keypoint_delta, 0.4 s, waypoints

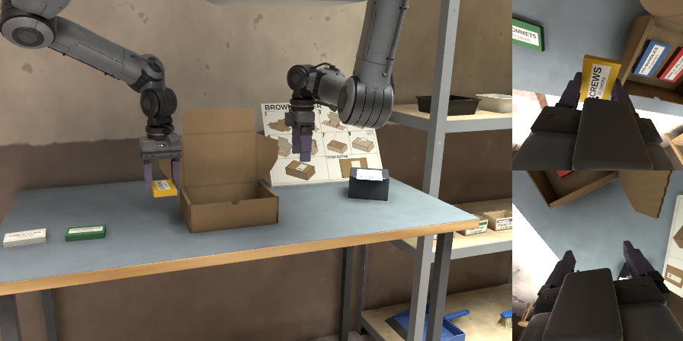R 127 295 1274, 0 100 0, -13 0 99, 91. L -235 344 1122, -1 100 0, 94 0 34, 55. Base. Camera 467, 0 26 97, 100 0 0

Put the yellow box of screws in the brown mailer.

R500500500500500500500500500 L620519578491499494508499506 B500500500
